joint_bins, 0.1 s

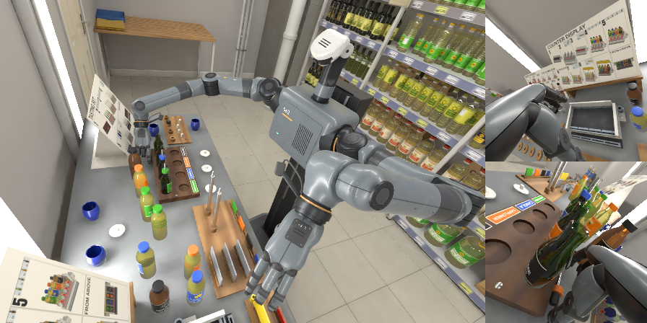R joints 49 68 -59 59 126 -67 -85, 581 -437 30, -1 0 -100, 33 94 -1, 51, tips 17 0 124, 28 92 125, 6 44 75, -13 40 67. L joints 66 99 -45 98 -99 79 -136, 559 377 372, 0 0 -100, -91 -42 0, 96, tips 17 13 122, 29 -106 123, 6 -107 125, -18 -107 121. Torso joints 678. Base. Camera 787 485 815, -51 -57 -64, -82 54 17

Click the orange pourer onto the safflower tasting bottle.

128 127 128 126 128 128 127 135 128 128 128 128 128 128 128 128 128 128 128 128 128 128 128 128 128 128 128 255 128 128 128 128 128 128 128 128 128 128 128 128 128 128 128 128
